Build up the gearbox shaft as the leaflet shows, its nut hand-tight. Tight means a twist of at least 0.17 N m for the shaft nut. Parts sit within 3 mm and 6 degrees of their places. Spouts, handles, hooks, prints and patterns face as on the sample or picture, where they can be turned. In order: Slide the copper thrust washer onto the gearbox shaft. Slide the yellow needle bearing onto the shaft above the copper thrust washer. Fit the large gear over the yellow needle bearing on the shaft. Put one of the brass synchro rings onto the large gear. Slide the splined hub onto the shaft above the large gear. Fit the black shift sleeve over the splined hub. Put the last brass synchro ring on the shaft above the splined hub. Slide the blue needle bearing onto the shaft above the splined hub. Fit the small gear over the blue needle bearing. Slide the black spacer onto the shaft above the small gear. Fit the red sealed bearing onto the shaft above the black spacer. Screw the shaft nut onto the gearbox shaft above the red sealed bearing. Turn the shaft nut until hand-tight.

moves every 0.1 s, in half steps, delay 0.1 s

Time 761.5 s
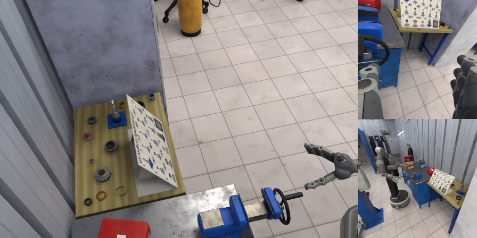C549 R627830454414542529522480595152t500408676i530590678m500590678r470590678e673703432

hold
E492501
E473502
E444505
E412507
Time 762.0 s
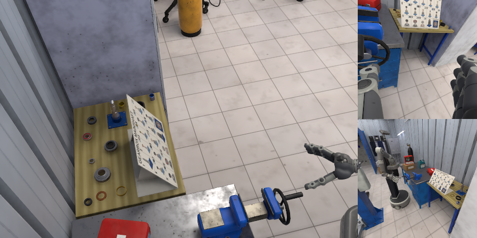C549 R627830454414542529522480595152t500408676i530590678m500590678r470590678e673703432

E384510
E362512
E348513
E343513
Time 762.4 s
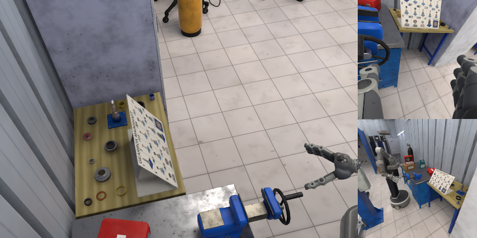C549 R627830454414542529522480595152t500408676i530590678m500590678r470590678e673703432

E348513
E361512
E383510
E412507
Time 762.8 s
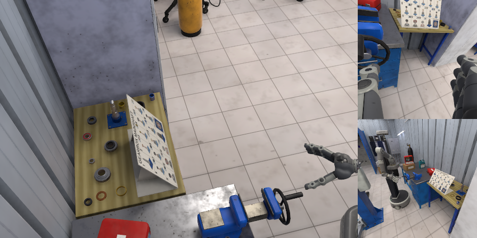C549 R627830454414542529522480595152t500408676i530590678m500590678r470590678e673703432

E446505
hold
hold
hold
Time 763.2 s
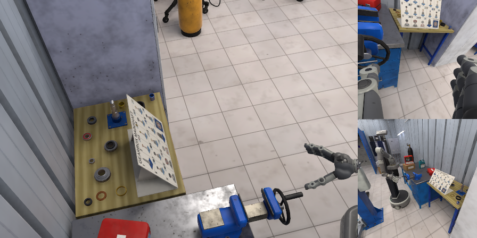C549 R627830454414542529522480595152t500408676i530590678m500590678r470590678e673703432

hold
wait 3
E511500
E533501
E564502
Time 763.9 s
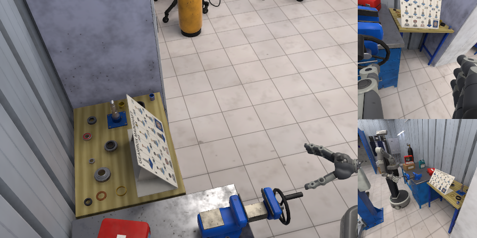C549 R627830454414542529522480595152t500408676i530590678m500590678r470590678e673703432

E595503
E623504
E643505
E654506
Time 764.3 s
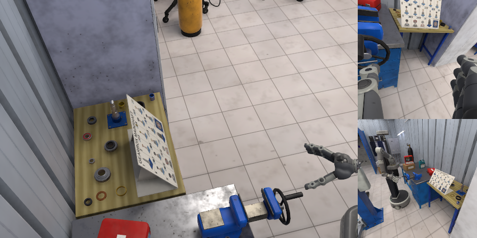C549 R627830454414542529522480595152t500408676i530590678m500590678r470590678e673703432

E656506
E647506
E630505
E604504
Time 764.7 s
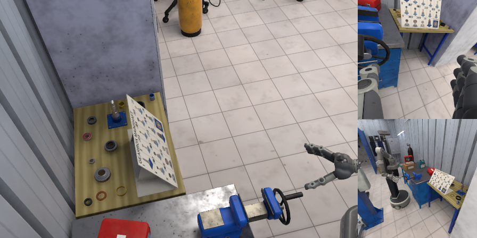C549 R627830454414542529522480595152t500408676i530590678m500590678r470590678e673703432

E573502
hold
hold
hold
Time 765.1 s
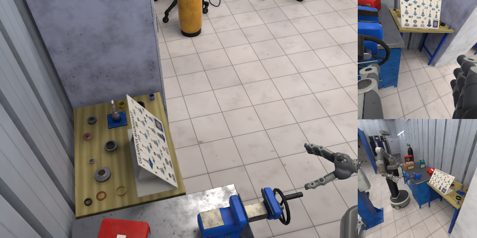C549 R627830454414542529522480595152t500408676i530590678m500590678r470590678e673703432

hold
hold
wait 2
R507480512498498497500
R512458525498494492500
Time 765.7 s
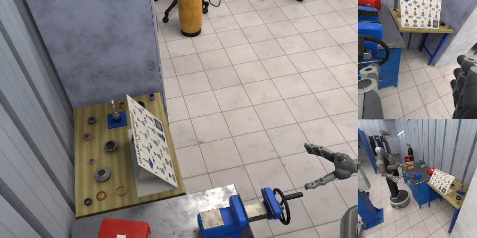C549 R628829455414543528522481596152t500408676i530590678m500590678r470590678e672701431

R506438531496490489500
R496424533492490486500
R477418525491490484500
R456422511488490484500
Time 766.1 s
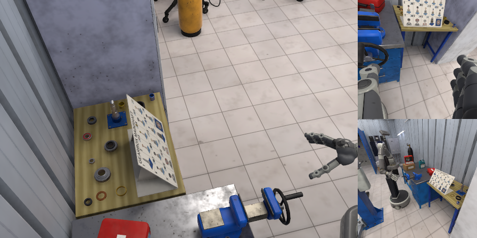C549 R627813461418553519513484598152t500408676i530590678m500590678r470590678e659685419

R438430496488490484500
R425438486489490485500
R416446474488490486500
R411452466488490486500
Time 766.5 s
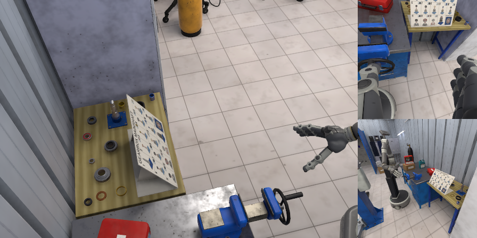C549 R611800458424564508504492600152t500408676i530590678m500590678r470590678e646673402

R409460458490490487500
R409468451492492486500
R412474447492492486500
R413476441493492488500
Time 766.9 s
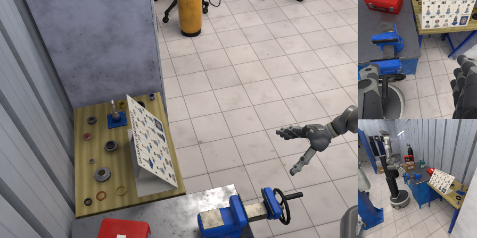C549 R592792447431572498497499600152t500408676i530590678m500590678r470590678e640666386

R414478439493492488500
R414480439495494487500
R416480438496496489500
R418480437497496490500
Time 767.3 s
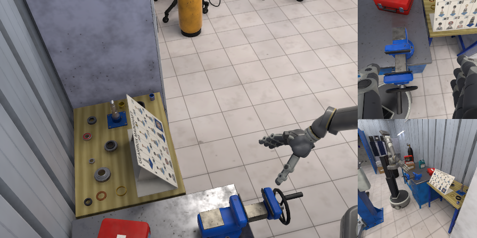C549 R573788434438578492493504600152t500408676i530590678m500590678r470590678e639663374

R419480436498496489500
R419480436499496491500
R420480433500498493500
R423480434500498493500
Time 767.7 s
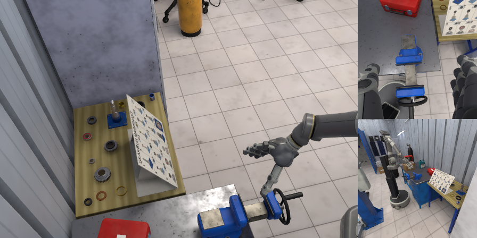C549 R555784419445583491491505599152t500408676i530590678m500590678r470590678e639662366

R426480432501498495500
R427482429502500496500
R429482425503500498500
R431482424
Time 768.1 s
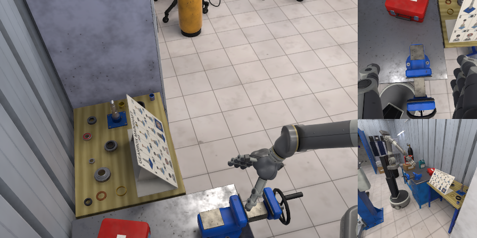C549 R539780403448585492490503599152t500408676i530590678m500590678r470590678e639662362

R435482422503500501500
R438484420
R443484420502500503500
R448488421502498503500
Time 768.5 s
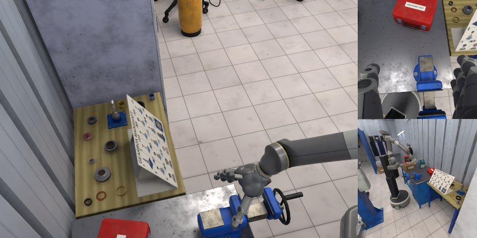C549 R525776386448585494490501600152t500408676i530590678m500590678r470590678e637662360

R461490437502498503500
R473492458
R488496479499500503500
hold
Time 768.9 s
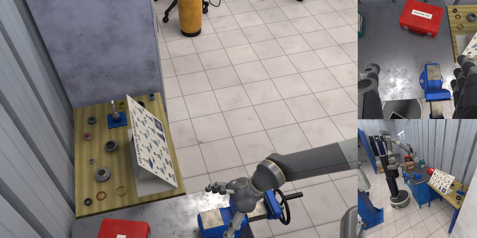C549 R519775376446584494489500599152t500408676i530590678m500590678r470590678e635662359

R500500500
hold
hold
B500500497
B500500491
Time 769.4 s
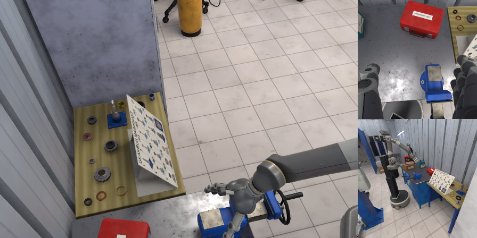C549 R519775376446584494489500599152t500408676i530590678m500590678r470590678e636662359

B500500484
B500500478
R501500502 B500500472
B500500466
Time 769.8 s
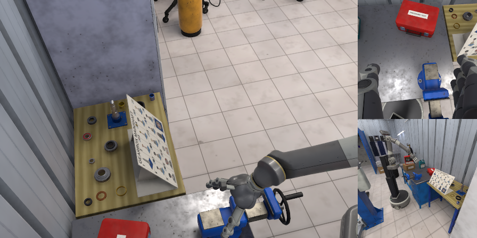C549 R520775383446584497495500600152t500408676i530590678m500590678r470590678e636662361

B500500460
B500500455
B500500450
R501498502 B500500444
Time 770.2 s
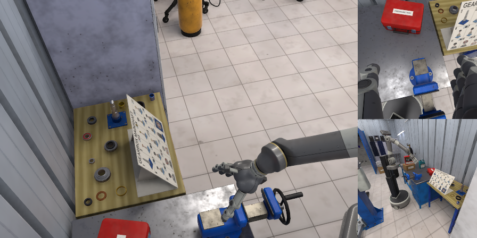C549 R526775401446584504507500600152t500408676i530590678m500590678r470590678e638662364

B500500440
R500500503 B500500436
B500500432
B500500428
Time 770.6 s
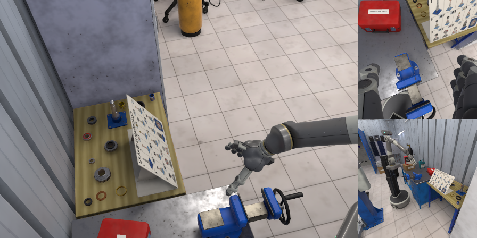C549 R538775426447584514526500597152t500408676i530590678m500590678r470590678e641662369

B500500425
B500500422
B500500420
B500500418
